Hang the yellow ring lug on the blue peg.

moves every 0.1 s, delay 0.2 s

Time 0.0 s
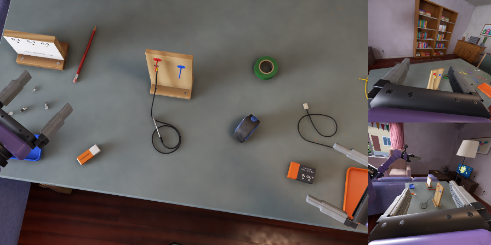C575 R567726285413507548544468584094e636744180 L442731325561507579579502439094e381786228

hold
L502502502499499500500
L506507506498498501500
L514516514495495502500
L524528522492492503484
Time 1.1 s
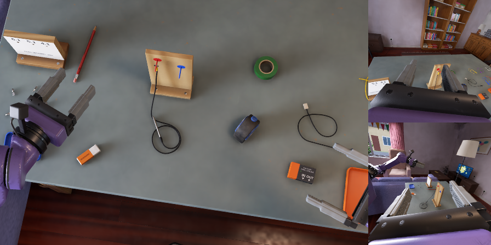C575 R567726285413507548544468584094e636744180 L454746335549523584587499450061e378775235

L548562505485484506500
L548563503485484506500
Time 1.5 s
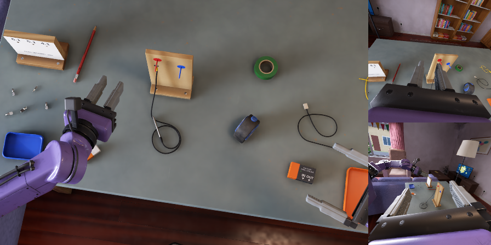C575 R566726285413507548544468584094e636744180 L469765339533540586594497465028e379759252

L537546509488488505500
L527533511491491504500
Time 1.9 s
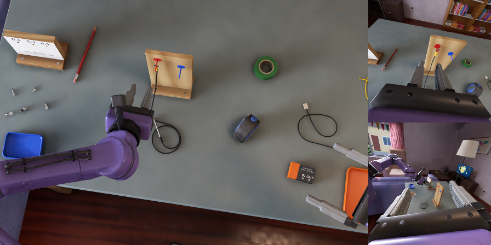C575 R567726285413507548544468584094e636744180 L483783341517554582598499481028e394741274

hold
hold
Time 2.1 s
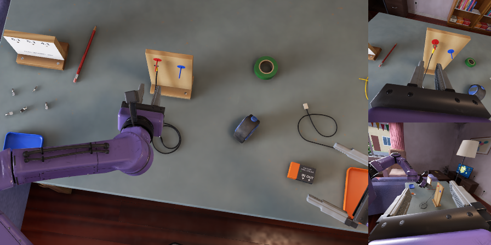C575 R567726285413507548544468584094e636744180 L486787343512558581599500485028e400738279

hold
hold
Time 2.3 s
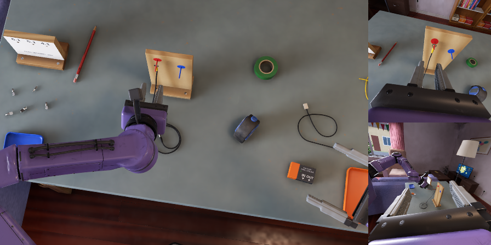C575 R567726285413507548544468584094e636744180 L487788344511559580599500486028e401738280

L501501502
L501502506
L503503512500501499500
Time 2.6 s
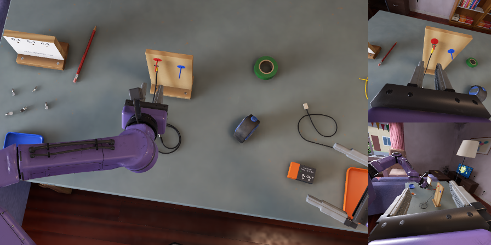C575 R567726285413507548544468584094e636744180 L487788344511559580599500486028e401737281

L504504519
L505503524
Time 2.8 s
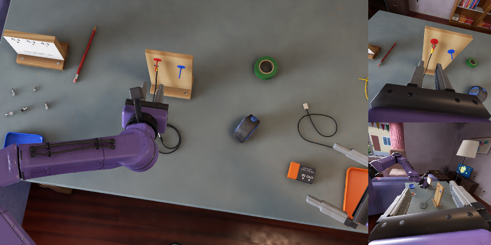C575 R567726285413507548544468584094e636744180 L487788345511559580599500486028e402738281

L505503525
L504502521499501500500
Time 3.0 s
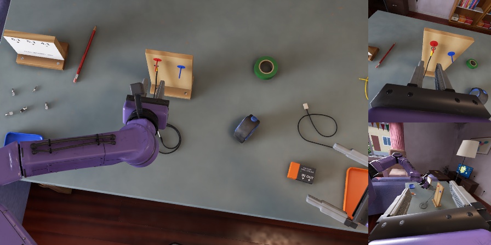C575 R567726285413507548544468584094e636744180 L488789348512559580599500485028e402738282

L503501515
L502500509
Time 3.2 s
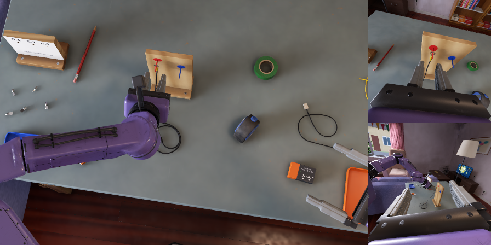C575 R567726285413507548544468584094e636744180 L489790352512559580599500485028e404738283

hold
hold
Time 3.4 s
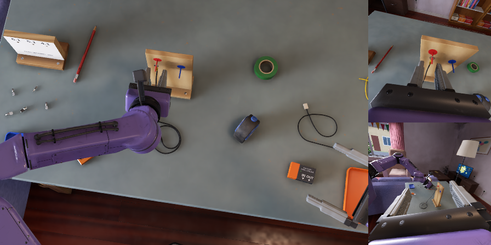C575 R567726285413507548544468584094e636744180 L489790354512560579599500485028e405738284

L500500500500500500472
hold
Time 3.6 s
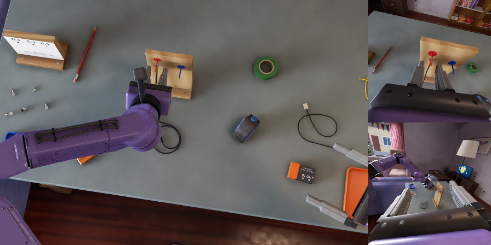C575 R567726285413507548544468584094e636744180 L489790355513560579599500485028e406738284

hold
hold
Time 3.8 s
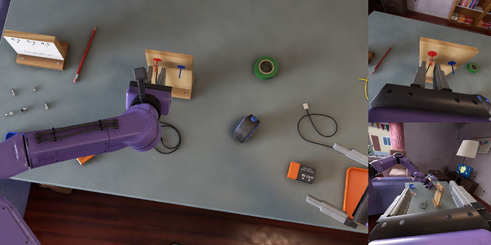C575 R567726285413507548544468584094e636744180 L490790355513560579599500484006e406738284

hold
hold
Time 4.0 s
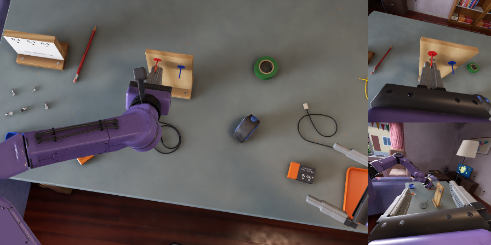C575 R567726285413507548544468584094e636744180 L489790355513560579599500485004e406738284

L499499499
L498498497
L498497494
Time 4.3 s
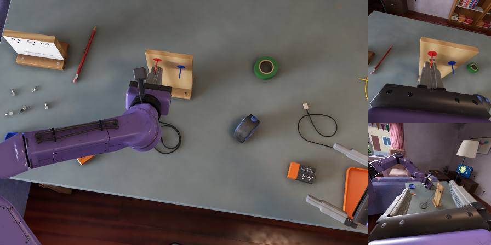C575 R567726285413507548544468584094e636744180 L489790355513560579599500485004e406738284

L498497491
L498497489
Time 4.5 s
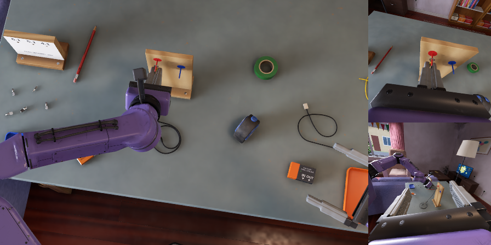C575 R567726285413507548544468584094e636744180 L489790355513560579599500485004e405738284

L499497487
L503499485
